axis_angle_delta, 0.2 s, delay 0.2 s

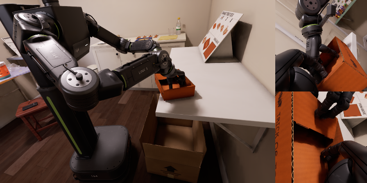R 581 -132 831, 24 -15 -96, 58 81 2, 81, tips 13 -12 102, 20 91 104, 5 89 106, -8 34 55, -18 32 50. L 540 -25 868, 28 -41 -87, -19 86 -47, 24, tips 12 -19 105, 20 -55 105, 5 -58 105, -8 -34 56, -18 -33 50. Base. Camera 462 -683 1169, -11 85 -52, 99 5 -13

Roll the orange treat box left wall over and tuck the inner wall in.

right position: 0.1 -0.2 -1.1; rotation: 0.41 0.80 0.43 0.4; gripper: 7.4; thumb: 0.4 0.7 0.2; index: 0.2 0.2 -0.2; middle: 0.1 -0.3 0.0; ring: 0.0 0.0 0.0; little: 0.0 0.0 0.0
left position: 0.2 0.2 -1.5; rotation: 0.98 0.22 -0.01 17.2; gripper: 1.5; thumb: 0.1 -0.9 -0.2; index: 0.0 0.3 -0.1; middle: 0.0 0.5 -0.1; ring: 0.0 0.0 -0.1; little: 0.1 0.0 -0.1
base: 0.0 0.0 0.0
